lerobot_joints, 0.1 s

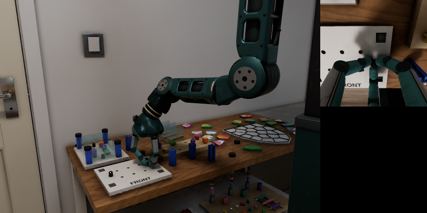R joints -7 -6 92 31 -59 127, 381 88 33, 0 0 -100, -63 -77 0, 11, tips 0 -14 152, 12 7 153, -12 7 153. Torso joints 806. Base. Camera -234 516 381, 77 -60 -22, -62 -78 -3
{"j1.pos": -7.3, "j2.pos": -5.9, "j3.pos": 91.7, "j4.pos": 31.3, "j5.pos": -58.7, "j6.pos": 126.6, "grip.pos": 8, "thumb_x.pos": 0.0, "thumb_y.pos": -14.0, "thumb_z.pos": 152.2, "index_x.pos": 11.7, "index_y.pos": 6.8, "index_z.pos": 152.9, "middle_x.pos": -12.1, "middle_y.pos": 7.0, "middle_z.pos": 152.9, "t1.pos": 805.9, "forward.pos": 0.0, "left.pos": 0.0, "turn_left.pos": 0.0}

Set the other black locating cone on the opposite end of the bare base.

{"j1.pos": -7.3, "j2.pos": -5.9, "j3.pos": 92.0, "j4.pos": 31.2, "j5.pos": -59.0, "j6.pos": 126.7, "grip.pos": 14, "thumb_x.pos": 0.0, "thumb_y.pos": -20.0, "thumb_z.pos": 152.2, "index_x.pos": 17.7, "index_y.pos": 9.8, "index_z.pos": 152.9, "middle_x.pos": -17.1, "middle_y.pos": 10.0, "middle_z.pos": 152.9, "t1.pos": 805.9, "forward.pos": 0.0, "left.pos": 0.0, "turn_left.pos": 0.0}
